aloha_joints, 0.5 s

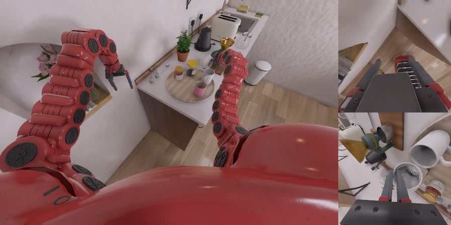R joints 46 20 -15 16 3 -25 -72, 814 -437 186, 82 -7 -57, -39 66 -64, 9. L joints 50 35 -32 5 14 -38 19, 655 168 177, 0 0 -100, 0 -100 0, 80. Torso joints 728. Camera 152 -13 669, 50 -9 -86, -17 -98 0
[0.880, 0.603, -0.563, 0.088, 0.237, -0.671, 0.338, 1.00, 0.803, 0.348, -0.266, 0.286, 0.047, -0.441, -1.258, 0.11, 0.728]

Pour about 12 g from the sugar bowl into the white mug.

[0.882, 0.603, -0.564, 0.088, 0.236, -0.671, 0.339, 1.00, 0.810, 0.243, -0.287, 0.354, 0.075, -0.355, -1.182, 0.00, 0.728]
